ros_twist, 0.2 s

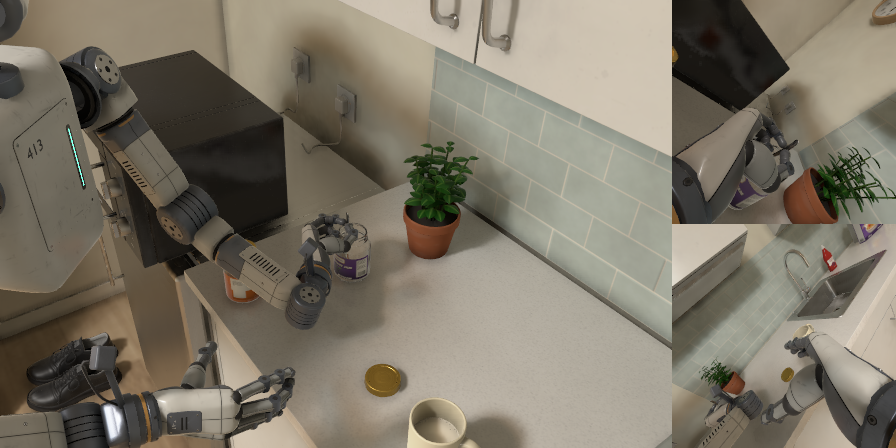R 399 -130 191, 24 95 -21, 97 -25 -1, 96, tips 15 -12 123, 21 106 124, 4 107 125, -12 107 122, -28 105 102. L 463 297 120, 61 79 1, 79 -61 -2, 0, tips 18 -36 107, 19 -54 108, 6 -45 64, -10 -42 57, -22 -42 52. Camera 622 -682 857, -15 79 -60, 98 19 0

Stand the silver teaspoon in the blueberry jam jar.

right_twist: {linear: {x: 0.000, y: 0.000, z: 0.000}, angular: {x: 0.00, y: 0.00, z: 0.00}}
right_gripper: {position: 0.096}
right_thumb: {thumb_x: 0.000, thumb_y: 0.000, thumb_z: 0.000}
right_index: {index_x: 0.000, index_y: 0.000, index_z: 0.000}
right_middle: {middle_x: 0.000, middle_y: 0.000, middle_z: 0.000}
right_ring: {ring_x: 0.000, ring_y: 0.000, ring_z: 0.000}
right_little: {little_x: 0.000, little_y: 0.000, little_z: 0.000}
left_twist: {linear: {x: 0.000, y: 0.000, z: 0.000}, angular: {x: 0.00, y: 0.00, z: 0.00}}
left_gripper: {position: 0.004}
left_thumb: {thumb_x: 0.000, thumb_y: 0.030, thumb_z: 0.005}
left_index: {index_x: -0.002, index_y: -0.027, index_z: 0.000}
left_middle: {middle_x: 0.000, middle_y: 0.000, middle_z: 0.000}
left_ring: {ring_x: 0.000, ring_y: 0.000, ring_z: 0.000}
left_little: {little_x: 0.000, little_y: 0.000, little_z: 0.000}
